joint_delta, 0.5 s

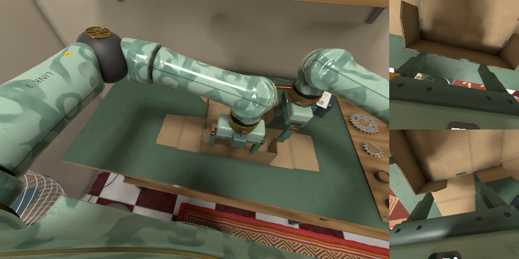R joints 76 40 -74 101 113 -116 6, 485 -188 105, 0 1 -100, 100 2 0, 93. L joints 92 4 -100 97 113 -96 124, 383 -48 92, -1 0 -100, 1 -100 0, 109. Torso joints 323. Base. Head 12 57. Camera 138 16 529, 54 11 -83, 21 -98 0

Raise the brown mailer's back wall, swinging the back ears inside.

R500372538205428537307513 L480504498491477513485501 T499 B500500500 E501500
